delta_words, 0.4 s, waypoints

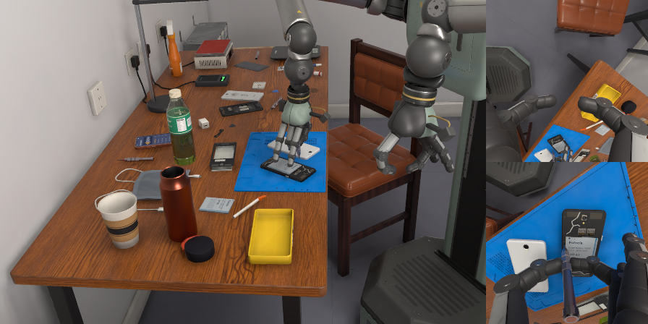R 98 702 1296, -4 100 3, -57 1 -82, 5, tips 0 -13 129, 23 81 144, 0 10 131, -23 81 144. L 266 553 884, -17 98 -8, -91 -18 -37, 26, tips 0 23 129, 23 -102 129, 0 -21 131, -23 -102 129. Base. Camera 770, -4 49 87, 100 8 0

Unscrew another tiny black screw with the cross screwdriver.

R left 1 away 3 cw 31 close 5t500521483i500501500m500466468r500501500 L right 0 open 1t500501500i500500500m500500500 B500500500
